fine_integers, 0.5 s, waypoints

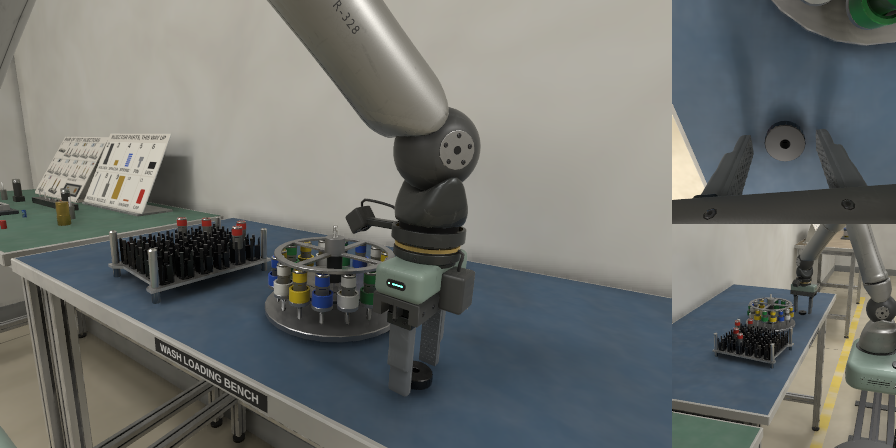R 390 -189 23, 0 0 -100, 99 -11 0, 56. Camera 63 -293 243, 82 53 -21, 55 -84 3
39043,-18890,2269,-23410,-20907,-24,5638

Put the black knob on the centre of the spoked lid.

39071,-18898,1539,-23435,-20924,-42,1638
